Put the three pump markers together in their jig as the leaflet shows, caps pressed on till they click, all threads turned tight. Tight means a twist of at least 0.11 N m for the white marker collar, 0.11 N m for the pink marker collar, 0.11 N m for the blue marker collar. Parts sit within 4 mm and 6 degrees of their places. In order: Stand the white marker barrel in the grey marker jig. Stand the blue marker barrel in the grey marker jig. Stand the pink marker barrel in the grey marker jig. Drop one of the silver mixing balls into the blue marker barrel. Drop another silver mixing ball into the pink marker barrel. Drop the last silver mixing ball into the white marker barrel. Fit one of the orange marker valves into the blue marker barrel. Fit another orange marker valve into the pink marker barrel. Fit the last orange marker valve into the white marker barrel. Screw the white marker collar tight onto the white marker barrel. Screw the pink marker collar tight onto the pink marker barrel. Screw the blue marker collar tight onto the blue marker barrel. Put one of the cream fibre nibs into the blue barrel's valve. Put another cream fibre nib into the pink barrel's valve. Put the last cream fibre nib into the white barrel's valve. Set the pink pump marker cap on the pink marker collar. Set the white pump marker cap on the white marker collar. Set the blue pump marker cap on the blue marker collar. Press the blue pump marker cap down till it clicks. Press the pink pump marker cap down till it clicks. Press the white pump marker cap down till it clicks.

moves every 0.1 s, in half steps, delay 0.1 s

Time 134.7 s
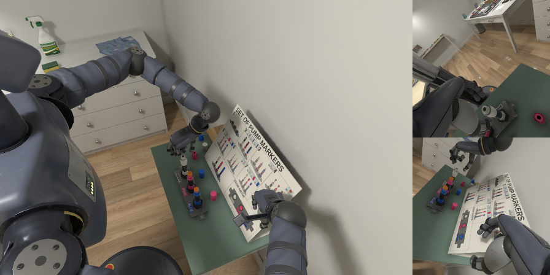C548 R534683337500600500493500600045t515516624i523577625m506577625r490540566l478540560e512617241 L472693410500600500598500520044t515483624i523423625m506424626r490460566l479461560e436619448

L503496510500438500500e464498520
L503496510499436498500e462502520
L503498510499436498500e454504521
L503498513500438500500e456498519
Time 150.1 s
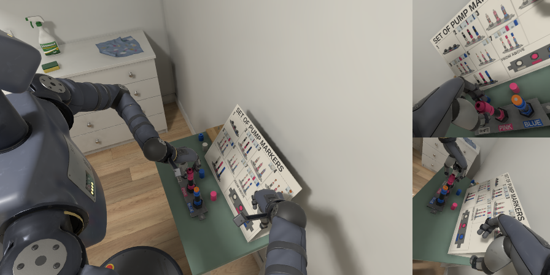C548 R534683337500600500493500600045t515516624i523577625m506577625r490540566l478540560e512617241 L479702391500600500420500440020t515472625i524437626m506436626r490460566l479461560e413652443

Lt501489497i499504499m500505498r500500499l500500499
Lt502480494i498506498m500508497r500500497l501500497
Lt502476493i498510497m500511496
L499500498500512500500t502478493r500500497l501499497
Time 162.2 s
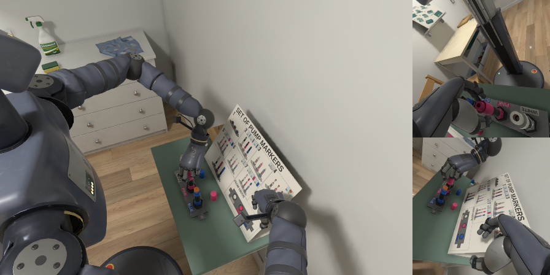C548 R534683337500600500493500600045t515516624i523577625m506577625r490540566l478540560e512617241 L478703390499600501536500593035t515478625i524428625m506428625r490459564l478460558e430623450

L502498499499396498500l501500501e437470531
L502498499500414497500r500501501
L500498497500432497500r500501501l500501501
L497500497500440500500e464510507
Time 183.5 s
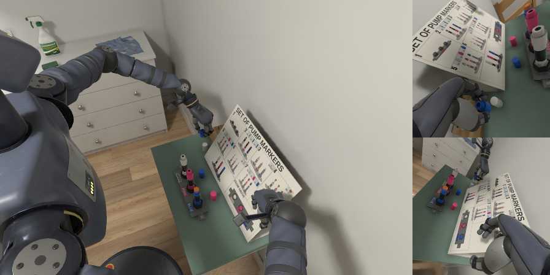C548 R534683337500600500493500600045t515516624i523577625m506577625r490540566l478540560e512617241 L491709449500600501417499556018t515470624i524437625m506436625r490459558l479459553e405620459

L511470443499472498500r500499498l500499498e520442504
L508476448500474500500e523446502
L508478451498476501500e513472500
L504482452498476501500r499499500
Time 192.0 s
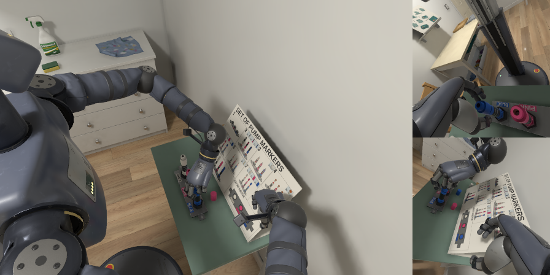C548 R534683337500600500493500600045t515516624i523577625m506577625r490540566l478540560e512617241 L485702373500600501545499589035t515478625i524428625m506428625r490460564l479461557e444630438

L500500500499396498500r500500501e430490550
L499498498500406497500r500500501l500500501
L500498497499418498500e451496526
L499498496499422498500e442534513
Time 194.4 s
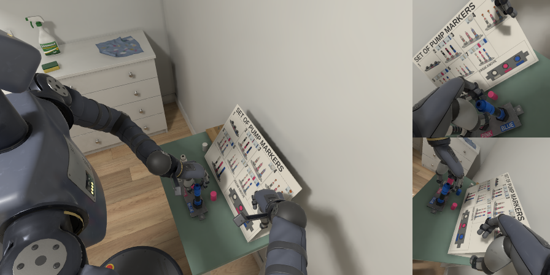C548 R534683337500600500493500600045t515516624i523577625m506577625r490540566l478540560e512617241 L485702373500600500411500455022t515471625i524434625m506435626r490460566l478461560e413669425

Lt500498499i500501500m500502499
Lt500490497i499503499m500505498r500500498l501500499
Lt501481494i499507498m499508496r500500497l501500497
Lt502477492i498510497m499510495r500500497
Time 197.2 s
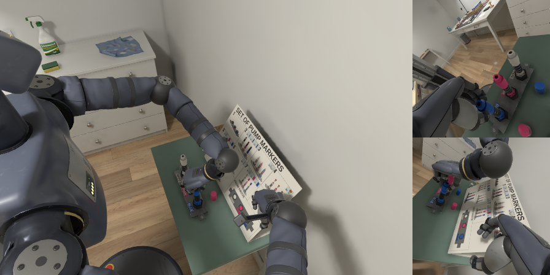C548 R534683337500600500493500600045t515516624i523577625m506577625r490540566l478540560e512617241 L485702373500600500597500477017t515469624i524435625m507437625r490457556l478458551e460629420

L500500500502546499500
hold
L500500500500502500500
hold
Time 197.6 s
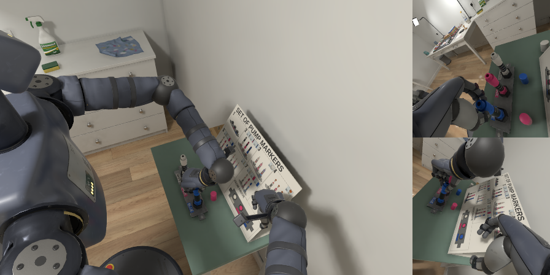C548 R534683337500600500493500600045t515516624i523577625m506577625r490540566l478540560e512617241 L485702373500600500587500451017t515469624i524435625m507437625r490457556l478458551e463626416

Lt501481494m499509497
Lt500492498i499504499m500504499
L500500500500498500500t500501500i500499500m500499500
L500500500500490500500t500502500i500498500m500498500
L500500500500480500500t500502500i500497500m500497500
L500500500500450500500t500503500i500496500m500496500
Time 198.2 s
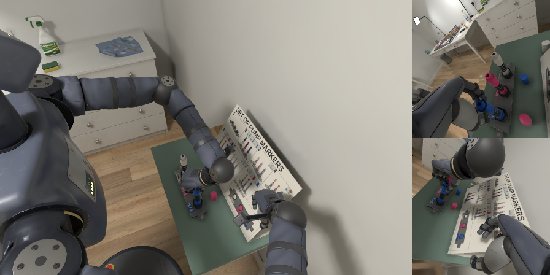C548 R534683337500600500493500600045t515516624i523577625m506577625r490540566l478540560e512617241 L485702373500600500589500454021t515471625i524434625m506435626r490457556l478458551e463626416

L497500500500414500500t500507500i500494500m500493500r500502502l500501501e473514536
L498500501500394500500t500506500i500497500m500495500r500502506l501502506
L500500500499390498500r500500505l500501504
L500500500499390498500r500500503l500501503e443514565
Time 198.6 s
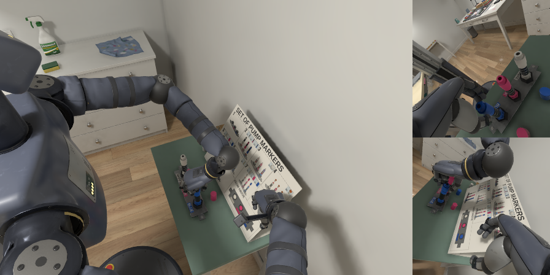C548 R534683337500600500493500600045t515516624i523577625m506577625r490540566l478540560e512617241 L485702373500600501600500509033t515477625i524428625m506429626r490459558l478460553e458629423

L500498500500390500500r500500502l500500502
L499498498500388500500r500500502
L499500498499388498500r500500502l501500502e418506567
L500500500499390498500r500500502
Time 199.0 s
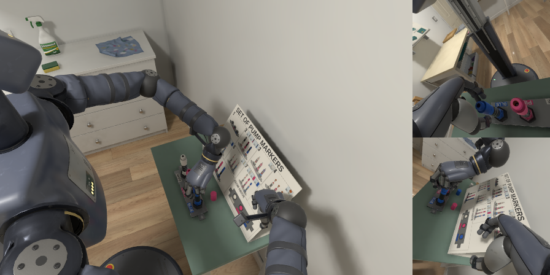C548 R534683337500600500493500600045t515516624i523577625m506577625r490540566l478540560e512617241 L485702373499600501560500580034t515478624i524429625m506428626r490459562l478460557e444633437

L498500501499390498500r500500502l500500502
L500500500500398497500r500500502l500500502
L499500498500410497500
L498498494499416498500r500501501e441528514
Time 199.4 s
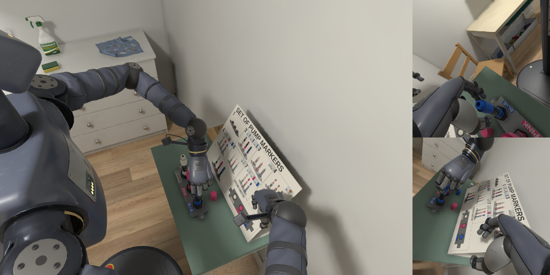C548 R534683337500600500493500600045t515516624i523577625m506577625r490540566l478540560e512617241 L485702373499600501483499598034t515478624i524429625m506428626r490459565l478461559e428632448

L499498496499416498500e425574493
L500500500500414500500e423598474
L500500503500406500500
L501500502502398499500
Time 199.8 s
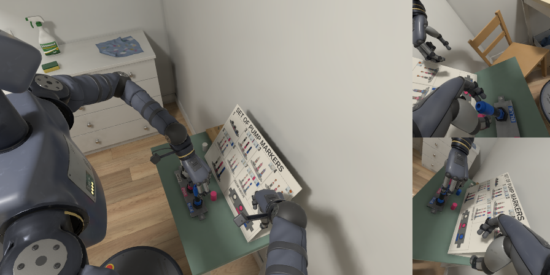C548 R534683337500600500493500600045t515516624i523577625m506577625r490540566l478540560e512617241 L485702373499600500427499569034t515478624i524429625m506428626r490460566l478461560e414645447

L503500500502394499500
L502500499502390499500
L500500500502398499500
L500500500503418500500
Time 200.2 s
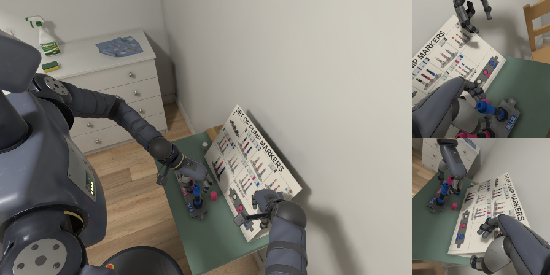C548 R534683337500600500493500600045t515516624i523577625m506577625r490540566l478540560e512617241 L486702373500600499400500497034t515478624i524429625m506428626r490460566l478461560e409662435

L499500498501444502500
L499500498501472502500
hold
hold
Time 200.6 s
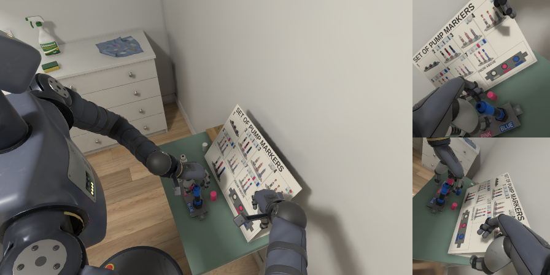C548 R534683337500600500493500600045t515516624i523577625m506577625r490540566l478540560e512617241 L486702373500600499411500454034t515478624i524429625m506428626r490460566l478461560e411671422

Lt500496500i500503500m500504500
Lt500494500i500505500m500506500
Li500505500m500506500
Lt500495500i500505500m500506500
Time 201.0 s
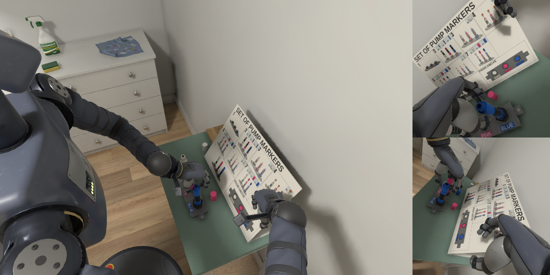C548 R534683337500600500493500600045t515516624i523577625m506577625r490540566l478540560e512617241 L486702373500600500411500454028t515475624i524431625m506432626r490460566l478461560e411671422

Lt500495500i500505500m500506500
Lt500495500i500505500m500506500
Lt500499500i500501500m500502499
Lt501491498i499503499m500504498r500500499l501500499
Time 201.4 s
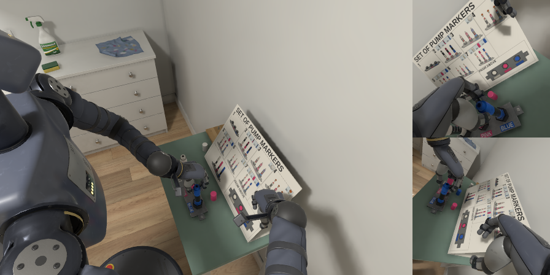C548 R534683337500600500493500600045t515516624i523577625m506577625r490540566l478540560e512617241 L486702373500600500411500454020t515472625i524437626m506437626r490460566l478461560e411671422

Lt502482494i498506497m499507496r500500497l501500497
Lt502476492i498510497m499511495
L498500501500502500500t502478492r500500497l501500497
L498500501500516500500i499512497m500512495r500500497
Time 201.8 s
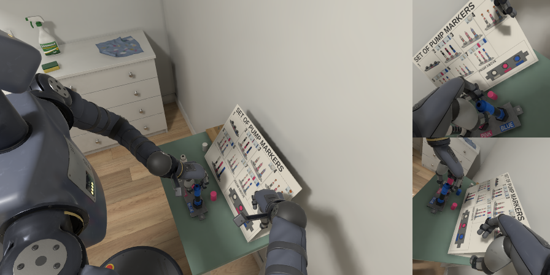C548 R534683337500600500493500600045t515516624i523577625m506577625r490540566l478540560e512617241 L486702373500600500411500454017t515470624i524437625m506438626r490460563l479461557e411671422

L500500500500536500500l500500498e493474541
L500500500500568500500r500500497l500500498
L500502500500596500500
L497502500498606501500t501479493r500499497l500499498
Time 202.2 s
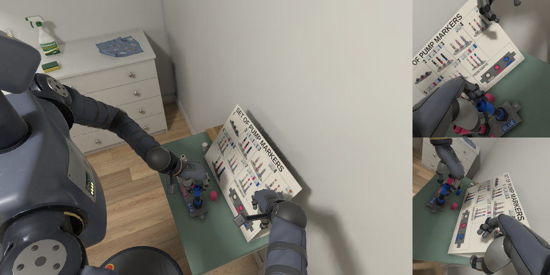C548 R534683337500600500493500600045t515516624i523577625m506577625r490540566l478540560e512617241 L486702373500600501402500482017t516470624i525438626m506438625r490460560l479460555e410666430

L497500500498608501500
L499500498498604501500
L499502498498596501500m500511496r500499499l500499498e546416545
L500500500498590501500e568406534
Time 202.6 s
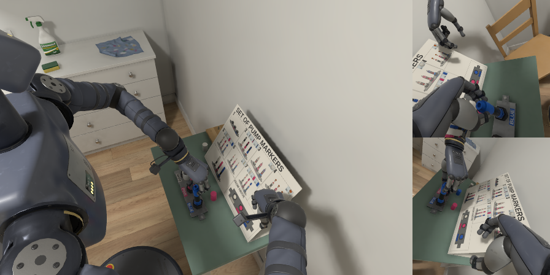C548 R534683337500600500493500600045t515516624i523577625m506577625r490540566l478540560e512617241 L485702373499600501418499558017t516470624i525438625m506438625r490459558l479459553e411649445

L500500503498584501500e567424516
L500502503498582501500i497510496r499499499
L498500501498588501500
L498500501498596501500
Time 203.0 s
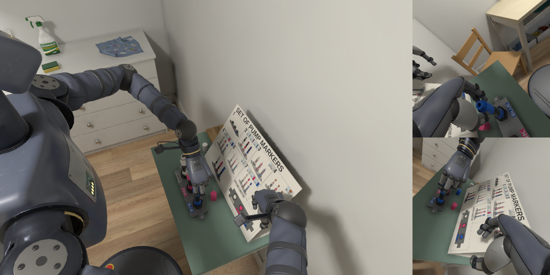C548 R534683337500600500493500600045t515516624i523577625m506577625r490540566l478540560e512617241 L485702373500600501470499595017t516470624i524438625m507438626r490458557l478459551e425635449

L500500500498602501500
L500500500500606500500
L500500500500610500500e581492441
L498500501501610502500
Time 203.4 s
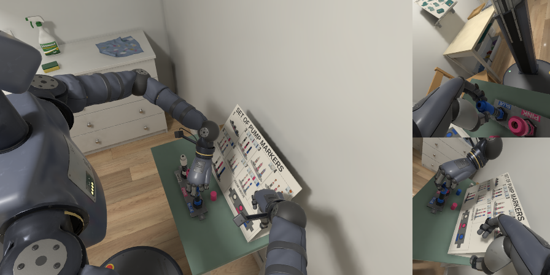C548 R534683337500600500493500600045t515516624i523577625m506577625r490540566l478540560e512617241 L485702373500600500543500590017t516470624i523437625m507438626r490458556l478459551e439636440

L498500501501610502500e575484433
L498500501500610500500
L501500502502610499500
L500500500502610499500e548478446
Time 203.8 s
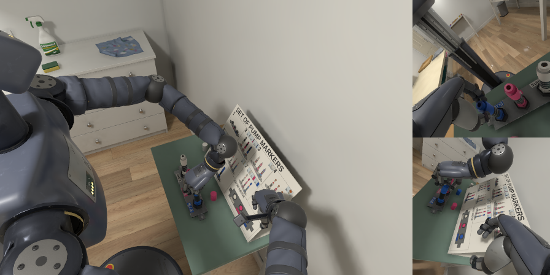C548 R534683337500600500493500600045t515516624i523577625m506577625r490540566l478540560e512617241 L485702373500600500596500528017t516470624i523437625m507438626r490458556l478459551e454633426

L500500500501596502500t500478493r500499499
L501500502501576502500
L500500500500548500500
L498500501
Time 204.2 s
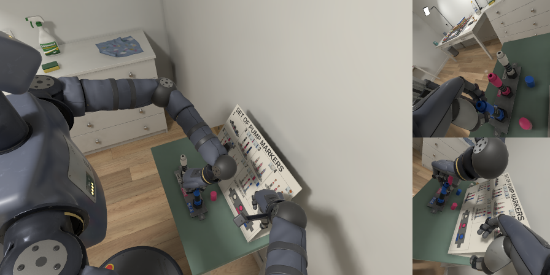C548 R534683337500600500493500600045t515516624i523577625m506577625r490540566l478540560e512617241 L485702373500600501591501458017t515470624i523437625m507438626r490457556l478459551e462629417

hold
L500500500500500500500
L500500500
hold
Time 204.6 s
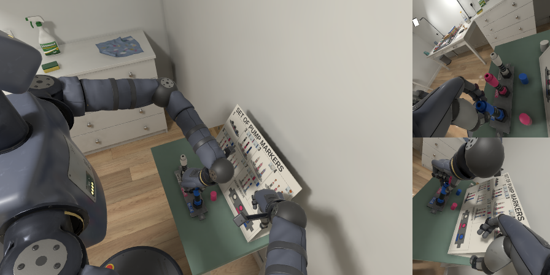C548 R534683337500600500493500600045t515516624i523577625m506577625r490540566l478540560e512617241 L485702373500600500587500451017t515470624i523437625m507438626r490457556l478459551e462628416

Lt500479493i499509497m499510495
Lt500490497i500505499m499505498
L500500500500498500500t500501500i499500500m501500500
L500500500500492500500t500502500i499498500m501498500
L500500500500482500500t500502500i499497500m500497500
L498500501500452500500t500503500i500496500m500496500e489506515
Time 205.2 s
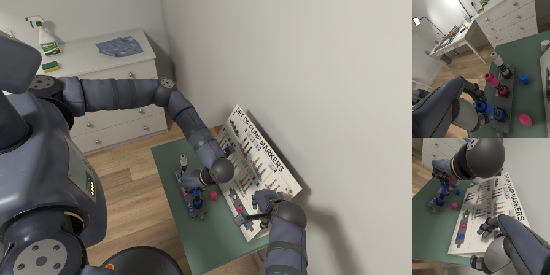C548 R534683337500600500493500600045t515516624i523577625m506577625r490540566l478540560e512617241 L485702373500600500588500453021t515473625i523436625m507437626r490457556l478459551e462628416

L497500500500416500500t500507500i500492500m500491500r500502502l500501502
L499500498500396500500t500505500i501495500m500493500r500501504l500501503
L500502500500390500500r500503505l501502506e453518553
L498500501500390497500i500499500r500501506l500500504
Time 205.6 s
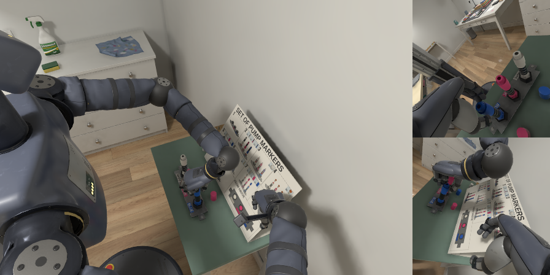C548 R534683337500600500493500600045t515516624i523577625m506577625r490540566l478540560e512617241 L485702373499600501600500507034t515478625i523429625m507429626r490459558l478459552e457632422

L499500498500390497500l500500502
L499500498499390498500r500499503l500500502e425514567
L500500500499390498500r500500502
L500500500499390498500r500500502e417502560
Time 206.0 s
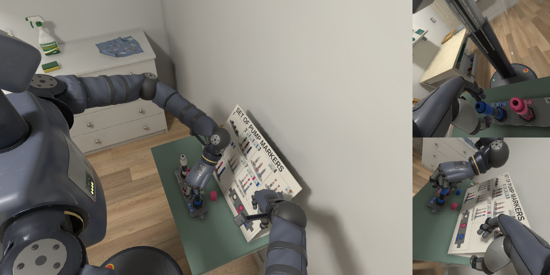C548 R534683337500600500493500600045t515516624i523577625m506577625r490540566l478540560e512617241 L485703373500600501562499579036t515479625i523428625m507428626r490460564l478460557e444635436

L500500500499390498500l501500501
L499498498499396498500r500500501l501500501
L499498498499406498500
L499500496499414498500l500500501e435534511
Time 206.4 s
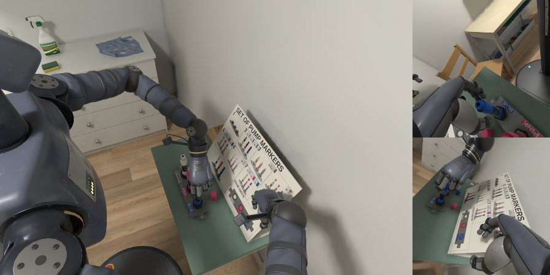C548 R534683337500600500493500600045t515516624i523577625m506577625r490540566l478540560e512617241 L485703373499600501484499599036t515479625i523428625m507428626r490460566l479460558e427635447

L499500496499414498500e421580488
L500500500502408499500e422598467
L500500503502402499500
L501500502502398499500
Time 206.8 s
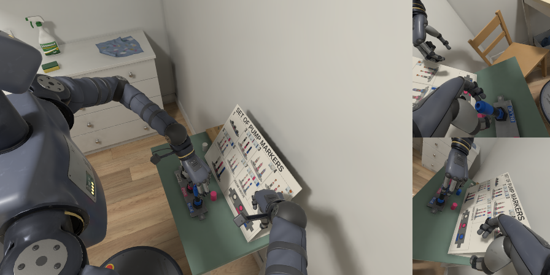C548 R534683337500600500493500600045t515516624i523577625m506577625r490540566l478540560e512617241 L485703373499600500427499568036t515479625i523428625m507428626r490460566l478460559e412648446

L502500499502394499500
L502498499502390499500
L500498500503398500500
L500500500503418500500
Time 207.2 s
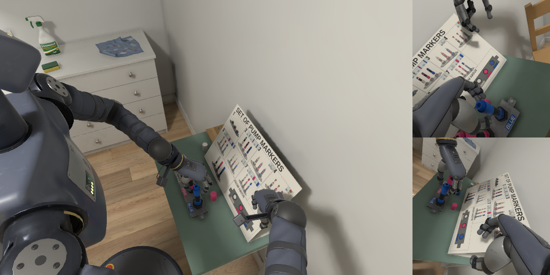C548 R534683337500600500493500600045t515516624i523577625m506577625r490540566l478540560e512617241 L485703373500600499400500495036t515479625i523428625m507428626r490460566l478460559e406665432

L500500500503448500500
L499500498501476502500
hold
hold
